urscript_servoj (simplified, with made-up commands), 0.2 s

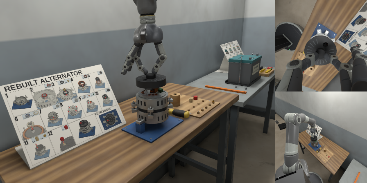R joints 24 35 -14 93 -7 62 -18, 548 -325 251, 0 0 -100, 78 -63 0, 15, tips 0 -20 176, 30 101 174, 0 19 179, -30 101 174. Torso joints 858. Base. Camera 900 428 433, -34 -88 -31, -92 38 -7
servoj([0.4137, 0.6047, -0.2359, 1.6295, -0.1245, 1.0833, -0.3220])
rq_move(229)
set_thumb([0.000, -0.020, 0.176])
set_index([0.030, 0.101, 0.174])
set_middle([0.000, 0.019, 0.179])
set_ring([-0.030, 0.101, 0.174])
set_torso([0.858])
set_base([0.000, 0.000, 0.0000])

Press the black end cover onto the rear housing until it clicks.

servoj([0.4175, 0.6238, -0.2317, 1.6368, -0.1096, 1.0516, -0.3167])
rq_move(255)
set_thumb([0.000, -0.010, 0.172])
set_middle([0.000, 0.002, 0.172])
set_base([0.000, 0.000, -0.0004])
